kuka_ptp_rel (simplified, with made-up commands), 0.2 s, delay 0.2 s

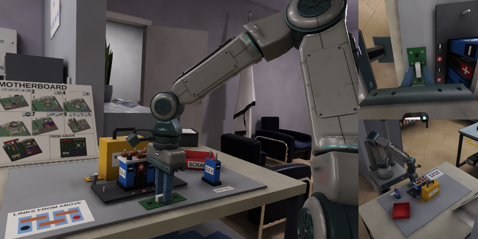R joints 44 24 70 123 -29 52 -52, 435 98 28, 0 0 -100, 100 9 0, 25. Torso joints 571. Base. Camera -85 383 289, 85 -52 -12, -52 -85 6

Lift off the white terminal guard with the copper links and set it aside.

PTP_REL {A1 1.16, A2 -0.71, A3 1.03, A4 -0.43, A5 1.01, A6 0.82, A7 -0.99}
GRIP(25.7)
